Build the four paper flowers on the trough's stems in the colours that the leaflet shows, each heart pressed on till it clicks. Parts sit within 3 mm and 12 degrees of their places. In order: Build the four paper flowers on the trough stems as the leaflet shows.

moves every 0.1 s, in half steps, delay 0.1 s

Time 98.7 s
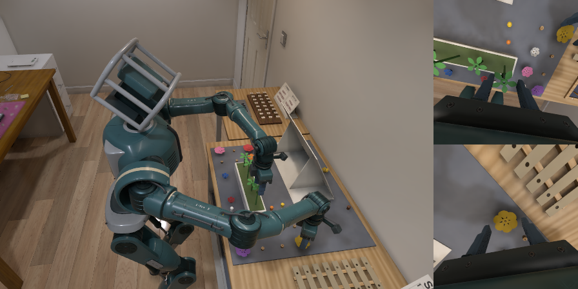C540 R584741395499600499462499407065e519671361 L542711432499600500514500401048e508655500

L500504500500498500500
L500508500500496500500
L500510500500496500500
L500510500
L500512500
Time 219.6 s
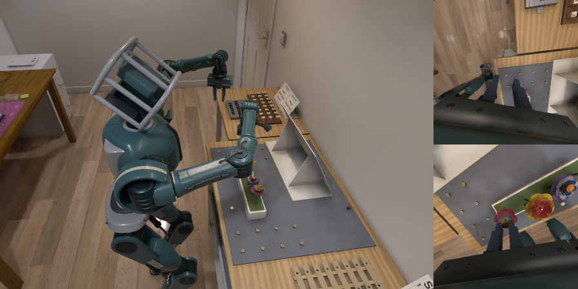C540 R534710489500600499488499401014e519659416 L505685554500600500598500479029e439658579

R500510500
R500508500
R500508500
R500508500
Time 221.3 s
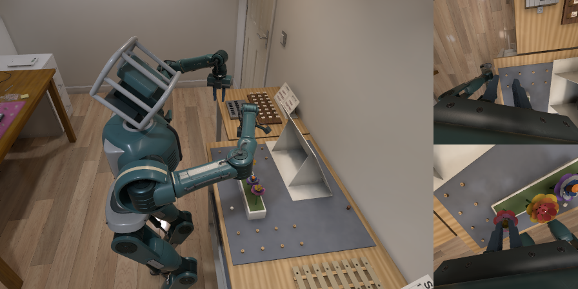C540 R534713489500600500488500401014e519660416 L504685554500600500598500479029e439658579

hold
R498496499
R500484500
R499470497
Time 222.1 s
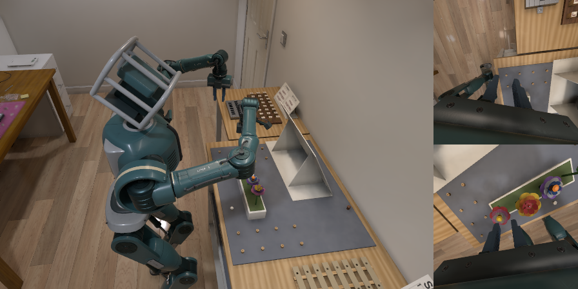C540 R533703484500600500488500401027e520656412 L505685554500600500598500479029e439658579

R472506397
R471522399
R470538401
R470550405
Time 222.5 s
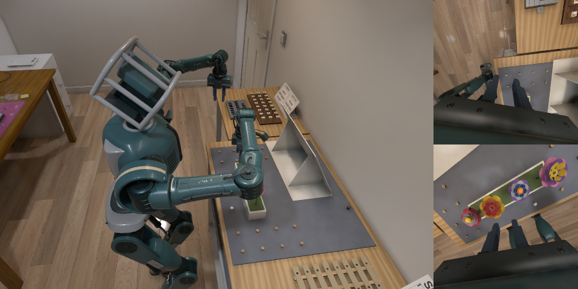C540 R526704463500600500488500401027e524655391 L505685554500600500598500479029e439658579

R472560411
R476568417
R478578427
R480586436
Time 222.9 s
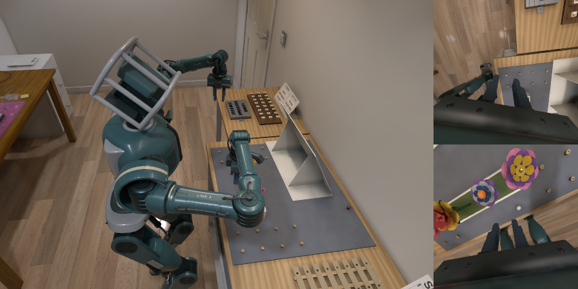C540 R521715447500600500488500401027e523661372 L505685554500600500598500479029e439658579

R486592454
R490590469
R494572484
R497548492
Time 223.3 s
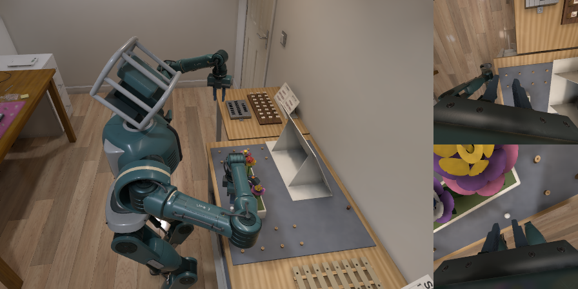C540 R518733437499600500488500401027e520671362 L505685554500600500598500479029e439658579

R501526498
R500514500
R500506500
hold
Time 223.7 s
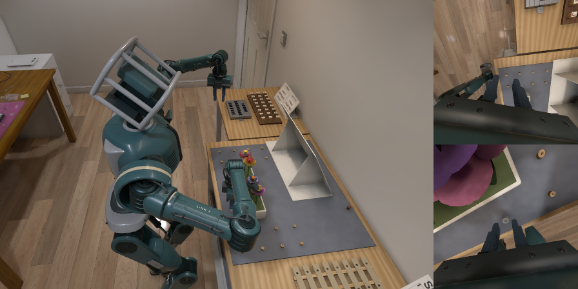C540 R518741436499600499488499401027e519675362 L505685554500600500598500479029e439658579

hold
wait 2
R500512500
R500524500
R500528500
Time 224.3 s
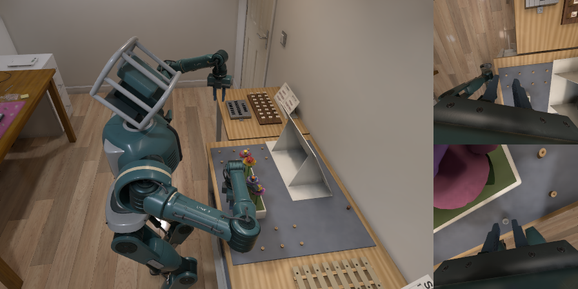C540 R518742436499600500488499401027e519675361 L505685554500600500598500479029e439658579

R500522500
R502514501
hold
R500502500
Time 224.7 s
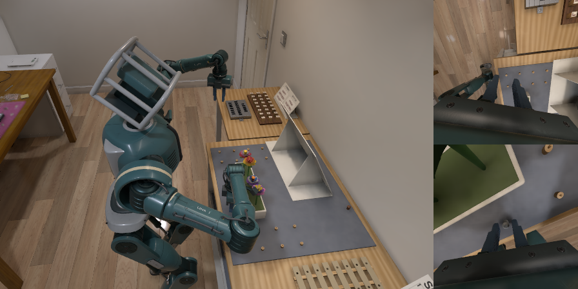C540 R518746436499600499488499401027e519678362 L505685554500600500598500479029e439658579

R498500499500500500473
hold
hold
hold
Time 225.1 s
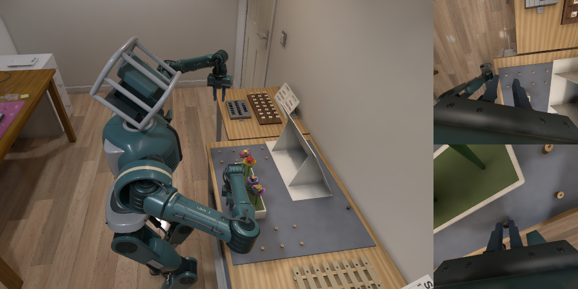C540 R517747436499600499488499401014e519678362 L505685554500600500598500479029e439658579

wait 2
R502488501
R502470501
R503442499e503464493
R504420500500498500500e504450491
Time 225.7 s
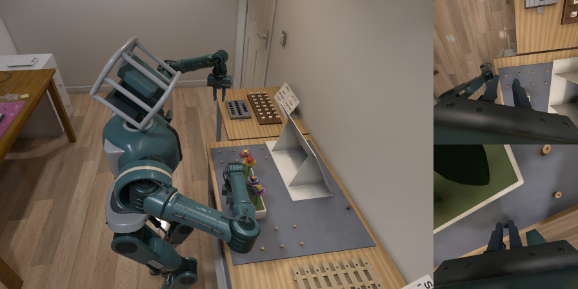C540 R518745436499600499488499401013e519676362 L505685554500600500598500479029e439658579

R509406500500496500500
R513402499500496500500
R523400497500494500500
R532404497500490500500
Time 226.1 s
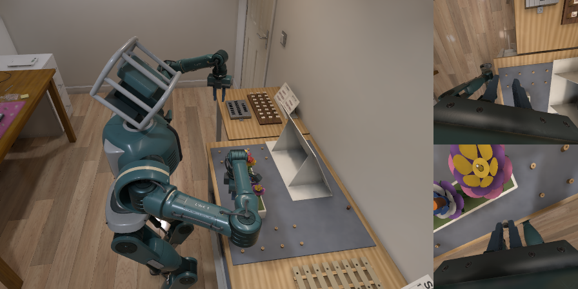C540 R520725436500600500490500401013e519666360 L505685554500600500598500479029e439658579

R548414495499484502500
R563426496500480500500
R575450494500476500500
R578478493498476499500
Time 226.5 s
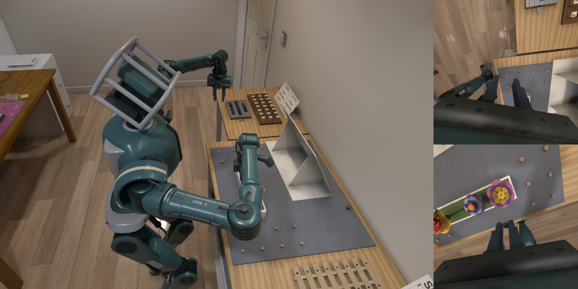C540 R527709435499600500498500400013e519658360 L505685554500600500598500479029e439658579

R560502494498482499500
R537514497501490498500
R514516498501496498500
R504512500
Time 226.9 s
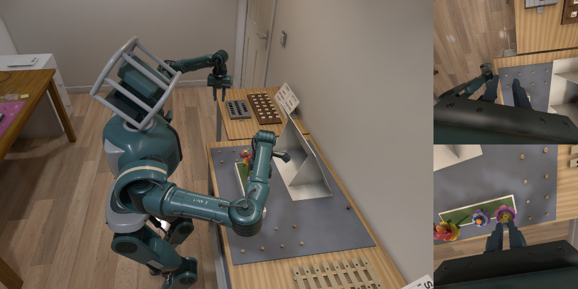C540 R542705434499600499513500401013e520658362 L505685554500600500598500479029e439658579

hold
R499504502
hold
hold
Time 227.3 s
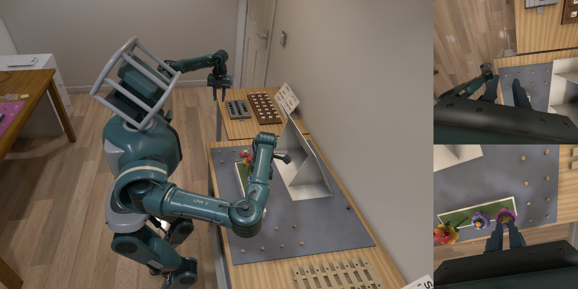C540 R542707434500600500514500401013e520659362 L505685554500600500598500479029e439658579

hold
R500502500
R501504498
R501508498
R500510500
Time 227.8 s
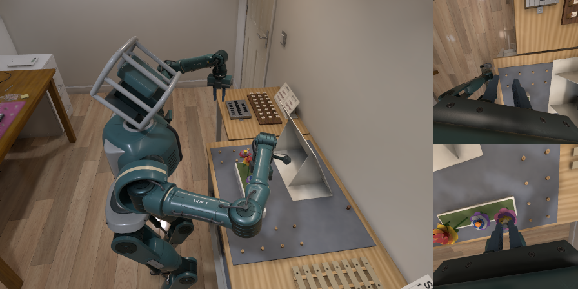C540 R542708434500600500514500401013e520659362 L505685554500600500598500479029e439658579

R500510500
R500508500
R500506500
hold
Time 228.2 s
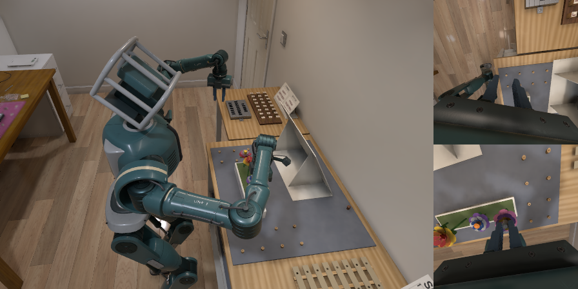C540 R542710433500600500514500401013e520660362 L505685554500600500598500479029e439658579

hold
R500506500
R500510500
R500512500
R500516500
hold
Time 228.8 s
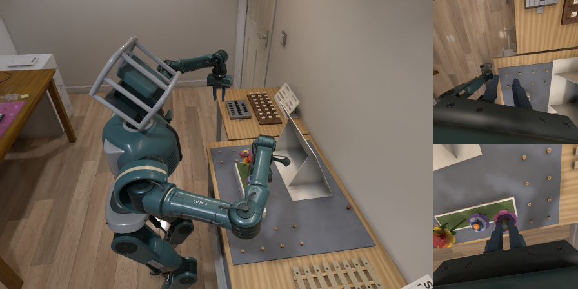C540 R542710433500600500514500401013e520660362 L504685554500600500598500479029e439658579

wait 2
R500508500
R500502500499500502510
R500500500499500502509
hold
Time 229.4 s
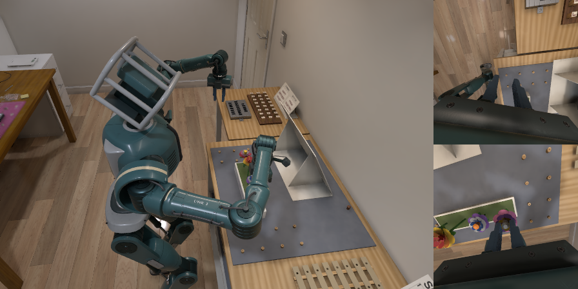C540 R542710433500600499514499401017e520660362 L505685554500600500598500479029e439658579

hold
R500498500
R500490500
R500478500
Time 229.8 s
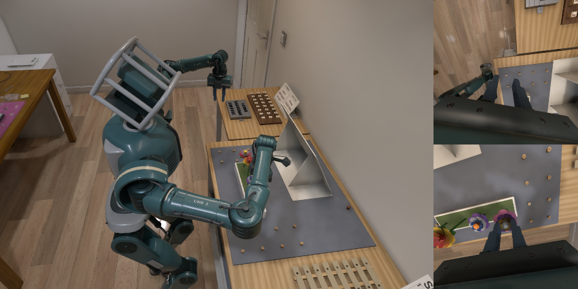C540 R542710433499600499514499401022e520660362 L505685554500600500598500479029e439658579

R500466500
R500458500
R500460500
R500470500
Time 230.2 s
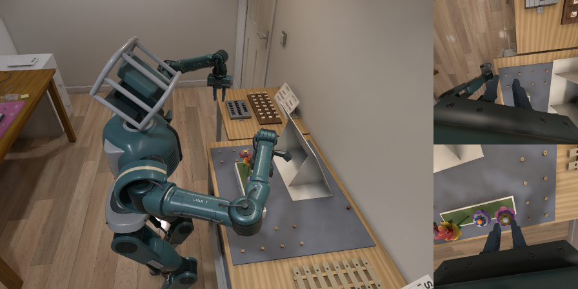C540 R542704433499600499514499401022e520657363 L505685554500600500598500479029e439658579

R500482500e498484499
hold
hold
hold
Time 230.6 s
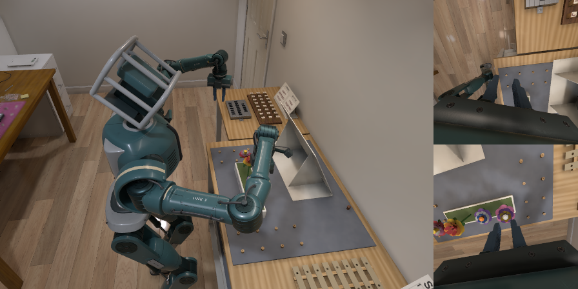C540 R542699433499600499514499401022e520654363 L505685554500600500598500479029e439657579

hold
B499499504
B498496512
B496492523
B494489532
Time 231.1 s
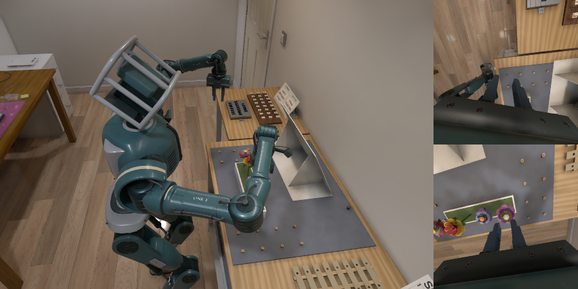C540 R542699434499600499515499401022e520654364 L503685555500600500598500480029e437657578

B492487541
B491484549
B490481557
B489479564
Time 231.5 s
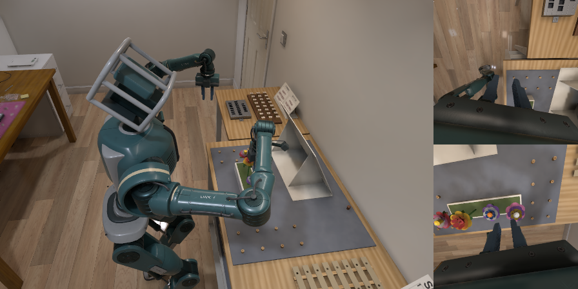C540 R540699442499600499526499403022e527654369 L488685557500600500600500492029e419657573

B489477569
B488475574
B487473579
B486472582
